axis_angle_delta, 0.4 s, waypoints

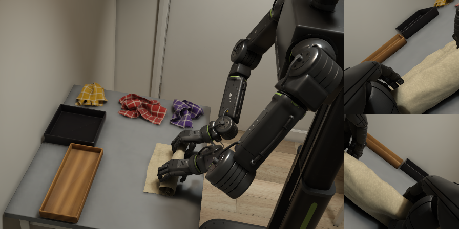R 362 -30 26, 34 12 -93, 94 1 34, 13, tips 13 24 104, 18 51 105, 3 50 105, -11 47 103, -23 47 92. L 367 95 32, 18 -12 -98, -98 0 -18, 60, tips 13 -4 105, 17 -77 106, 4 -76 105, -11 -74 102, -23 -74 92. Base. Camera 336 1093 1111, 5 -78 -63, -98 -15 11

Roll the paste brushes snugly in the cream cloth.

right position: 0.0 0.0 0.0; rotation: 0.99 -0.08 -0.06 0.1; gripper: 0.0; thumb: 0.0 1.3 -0.3; index: 0.0 -0.8 -0.2; middle: 0.0 -0.2 -0.1; ring: 0.0 -0.2 -0.1; little: 0.0 0.0 0.0
left position: 0.0 0.0 -0.3; rotation: -0.01 -1.00 0.01 10.1; gripper: 5.5; thumb: 0.0 -0.1 0.0; index: 0.0 0.3 0.0; middle: 0.0 0.3 0.0; ring: 0.0 0.0 0.0; little: -0.1 0.0 -0.1
